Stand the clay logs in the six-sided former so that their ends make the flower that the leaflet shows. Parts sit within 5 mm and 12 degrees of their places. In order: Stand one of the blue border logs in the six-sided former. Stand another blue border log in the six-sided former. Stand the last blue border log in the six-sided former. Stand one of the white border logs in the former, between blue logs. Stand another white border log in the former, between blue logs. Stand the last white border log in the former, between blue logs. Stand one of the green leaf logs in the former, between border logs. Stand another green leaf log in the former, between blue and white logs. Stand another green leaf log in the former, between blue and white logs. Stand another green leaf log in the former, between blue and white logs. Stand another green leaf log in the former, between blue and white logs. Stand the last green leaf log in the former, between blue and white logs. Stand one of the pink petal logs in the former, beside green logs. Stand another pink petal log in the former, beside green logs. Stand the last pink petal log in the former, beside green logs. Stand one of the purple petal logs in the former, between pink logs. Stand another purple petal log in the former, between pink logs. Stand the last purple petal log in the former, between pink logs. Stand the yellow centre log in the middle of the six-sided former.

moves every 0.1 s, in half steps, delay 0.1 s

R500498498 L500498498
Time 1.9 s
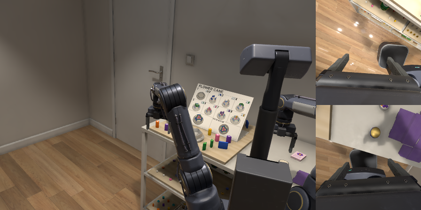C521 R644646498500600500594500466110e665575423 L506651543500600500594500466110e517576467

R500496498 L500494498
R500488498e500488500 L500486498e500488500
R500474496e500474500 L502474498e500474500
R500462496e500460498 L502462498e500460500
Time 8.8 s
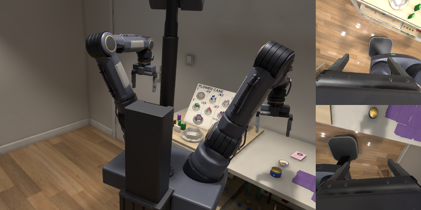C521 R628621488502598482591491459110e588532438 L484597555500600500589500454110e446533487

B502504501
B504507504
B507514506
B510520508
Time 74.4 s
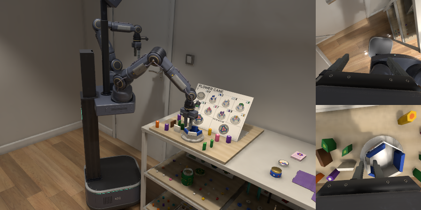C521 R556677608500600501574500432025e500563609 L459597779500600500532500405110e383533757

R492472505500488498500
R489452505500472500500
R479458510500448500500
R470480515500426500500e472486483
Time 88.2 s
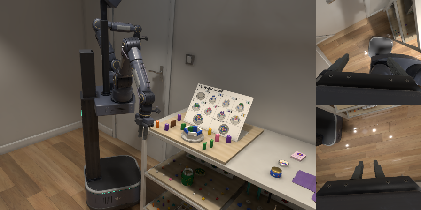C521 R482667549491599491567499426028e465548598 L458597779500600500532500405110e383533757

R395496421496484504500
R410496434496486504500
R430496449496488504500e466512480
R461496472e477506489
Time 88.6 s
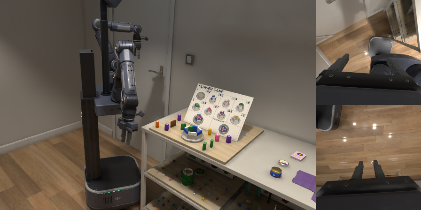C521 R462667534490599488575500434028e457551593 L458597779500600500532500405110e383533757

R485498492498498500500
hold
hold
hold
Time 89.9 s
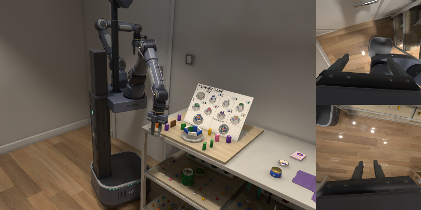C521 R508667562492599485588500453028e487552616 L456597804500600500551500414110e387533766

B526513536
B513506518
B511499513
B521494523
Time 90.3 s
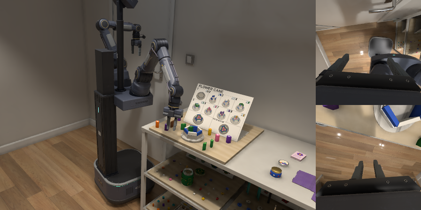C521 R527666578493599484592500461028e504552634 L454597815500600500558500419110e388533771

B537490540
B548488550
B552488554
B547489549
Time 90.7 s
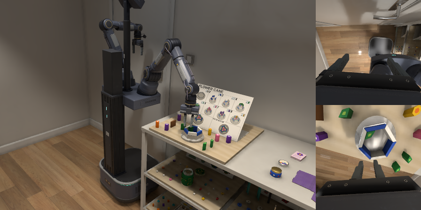C521 R564667599496599484597500474028e533552651 L459597823500600500569500427110e400532772

B536492539
B519495521
hold
hold
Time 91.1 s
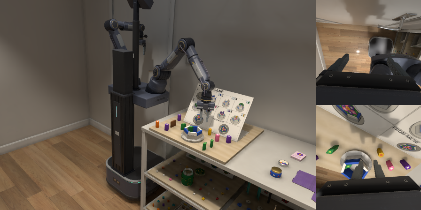C521 R581667613497599483598500481028e548552663 L460597829500600500574500433110e405533772

hold
hold
hold
hold
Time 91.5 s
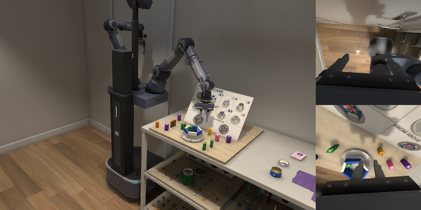C521 R581667612497599484598500481028e547552662 L460597828500600500574500433110e405533772

hold
R504502467504500500505
R513504432508500499500
R517508401512500497500
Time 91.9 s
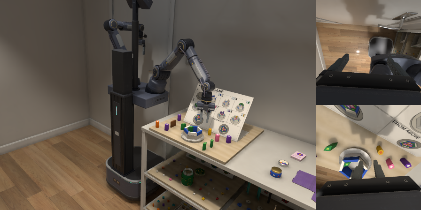C521 R582667605497599486598500481034e548556658 L460597828500600500574500433110e405533773

R520508391514500496500
R518508393512500497500
R517508401510500497500
R517510414510500497500
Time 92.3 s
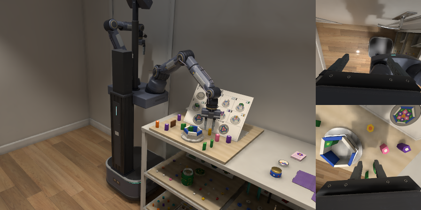C521 R586669584499600496598500481033e548575644 L460597828500600500574500433110e405533772

R514516426508500497500
R509516451504500498500
R503508475
hold
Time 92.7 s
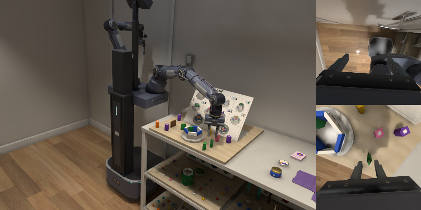C521 R588673573500600501598500481033e549592637 L460597828500600500574500433110e405533772

hold
hold
hold
hold
R502498504
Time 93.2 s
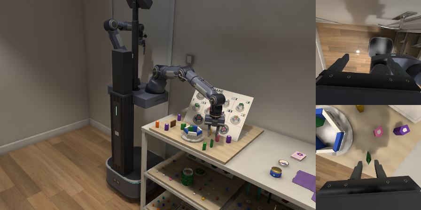C521 R588672572500600500598500481033e549593637 L460597828500600501574500433110e405533772

hold
hold
hold
R498512500
R498528498500498502500
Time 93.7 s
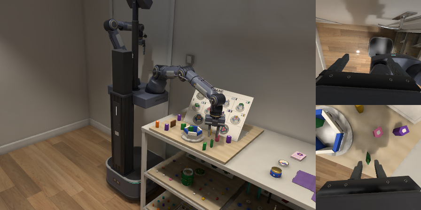C521 R589673573500600500598500481033e549594637 L460597828500600501574500433110e405533772

R498534500
R500528500500500500500
R500514502
hold
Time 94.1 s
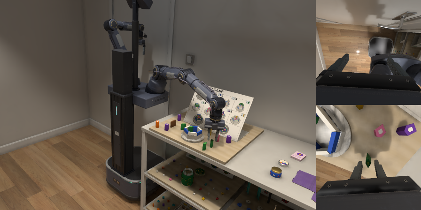C521 R588679572499600500598501482033e550598637 L460597828500600501574500433110e405533772

hold
hold
R498498500500500500479
hold
R498498502
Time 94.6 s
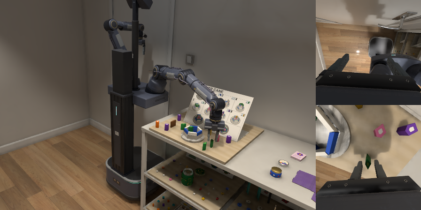C521 R589679572500600500598500481033e550599637 L460597828500600500574500433110e405533772

hold
hold
hold
R498492502
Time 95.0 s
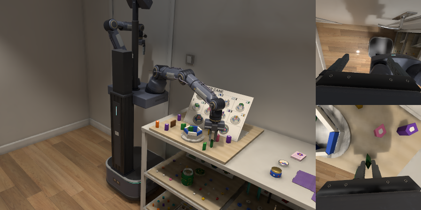C521 R589679572500600500598500481016e550599637 L460597828500600501574500433110e405533772

R498468502
R500438500
R498418502
R495414509
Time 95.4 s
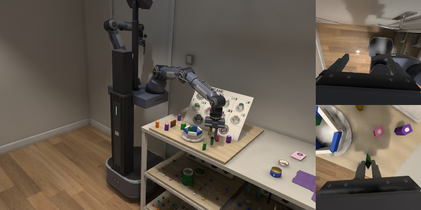C521 R589673572500600500598500481016e549595637 L460597828500600501574500433110e405533772

R481438528
R469472550
R461488565500502500500
R451490580500504500500
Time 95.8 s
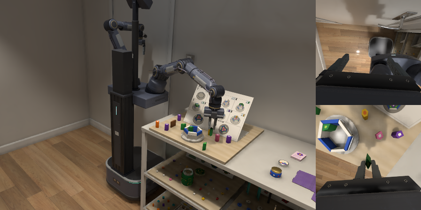C521 R585661577500600500598500481016e546579641 L460597828500600501574500433110e405533772

R442496593e480404555
R449506582502502500500e494430551
R461514563502502502500e504460538
R478512535502502502500e506484517
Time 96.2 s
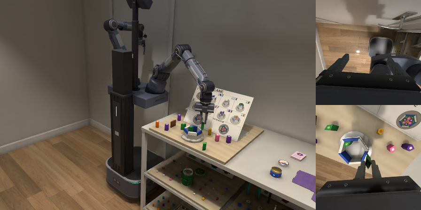C521 R575661594500600499598499479016e542559651 L460597828500600501574500433110e405533772

R491506513
hold
hold
R498510502
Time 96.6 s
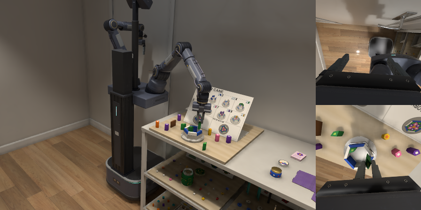C521 R572663598500600500598500478016e543557654 L460597828500600501574500433110e405533772

R496524502498498498500
R494538503497498494500
R496544502497500490500
R500542500
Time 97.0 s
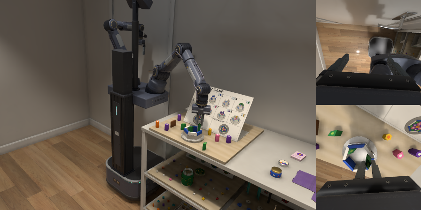C521 R572668598502600499598498479016e543560651 L460597828500600500574500433110e405533772

R502532500499500494500
R502516500
hold
R500498502
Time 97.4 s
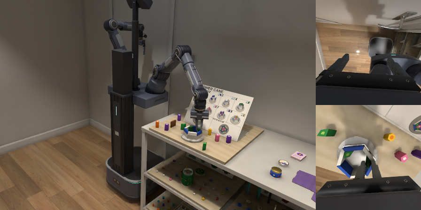C521 R572674598506600499598494479016e542562649 L460597828500600500574500433110e405533772

hold
R500498502500500500517
hold
hold
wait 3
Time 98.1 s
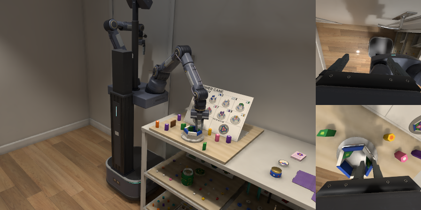C521 R573674598506600499598494479029e543562649 L460597828500600500574500433110e405533772

R500492504498502500500
R509466513500512500500
R523436528502522500500
R542416550502540502500
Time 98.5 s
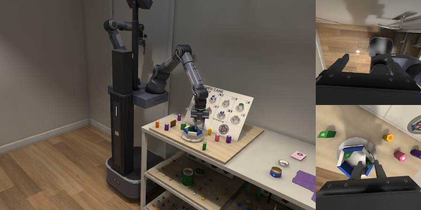C521 R574670599506600498596494474033e543558653 L460597828500600501574500433110e405533772

R556412568502554504500
R565410577502562504500
R565412577504564504500
R565412575504562504500
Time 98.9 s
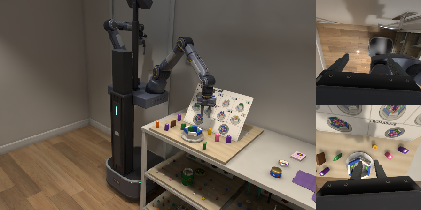C521 R584654611503600498583496444033e546549665 L460597828500600501574500433110e405533772

R565412575502562504500
R565412575502562504500
R565412575502564504500
R565414575500564504500
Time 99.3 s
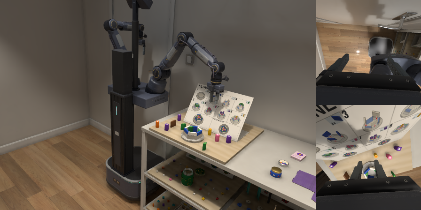C521 R598636627500600499549499413033e547543676 L460597828500600501574500433110e405533772

R569414579500566504500
R575428580500574502500
R582446581500582502500
R583474579500586500500
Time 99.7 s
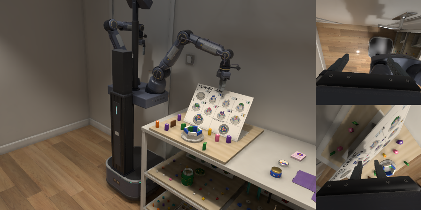C521 R615617645498600500496500400033e551542683 L460597828500600500574500433110e405533772

R587500577502590498500
R580532564500592498500
R570560551500592498500e557542504
R554590530500586498500e552544500
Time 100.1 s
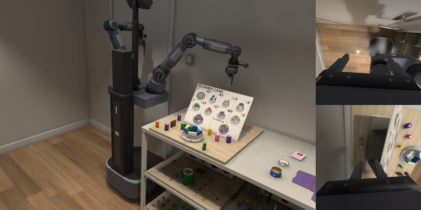C521 R633620660498600501436499423033e562549685 L460597828500600500574500433110e405533772

R538612512500582498500
R526624501500576498500
R522628496500572498500
R519634492500570498500
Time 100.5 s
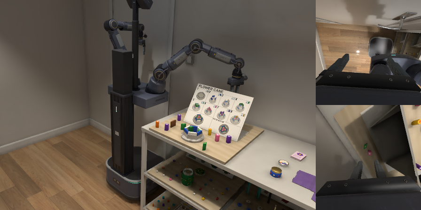C521 R641640662499600501407500464033e570557685 L460597828500600500574500433110e405533772

R517630492500568498500
R511608495498554498500
R508584497498538498500
R504546498500520498500
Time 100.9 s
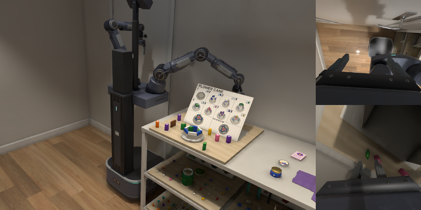C521 R645667661499600501401499510033e580570685 L460597828500600500574500433110e405533772

hold
hold
hold
hold
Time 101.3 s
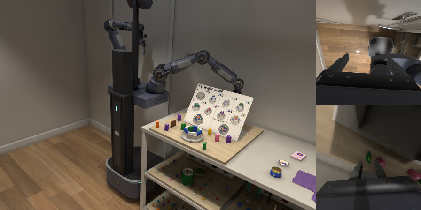C521 R645673661500600501402500519033e583574685 L460597828500600500574500433110e405533772

hold
R496498498
hold
hold
hold
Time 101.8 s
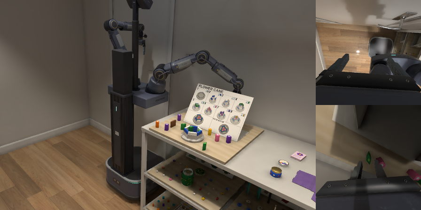C521 R645673661500600501402500519033e582574685 L460597828500600500574500433110e405533772

R496512500498498500500
R496526500
R496532502498498500500
R498524500
R496514500
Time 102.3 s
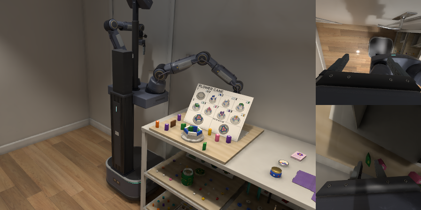C521 R645677661500600500402500518033e584576685 L460597828500600500574500433110e405533772

hold
hold
R498498500500500500479
hold
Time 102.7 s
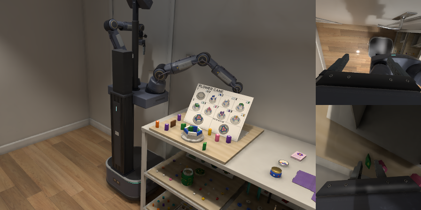C521 R645679661500600500402500517033e584577685 L460597828500600500574500433110e405533772

hold
R498496500
hold
hold
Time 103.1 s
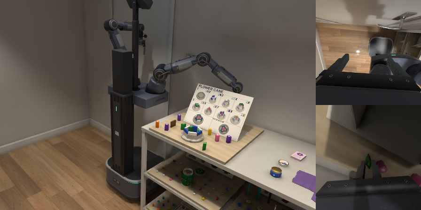C521 R645679661500600500402500517017e584577685 L460597828500600500574500433110e405533772

R498492500
R498464500
R498432500
R496406500
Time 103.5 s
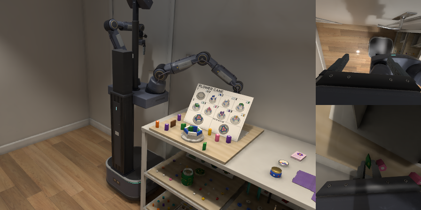C521 R645673661500600500402500517016e582573686 L460597828500600500574500433110e405533772

R490396501500498500500
R474388503500492502500
R460384506502486504500e450430500
R450378506503482506500e441428498
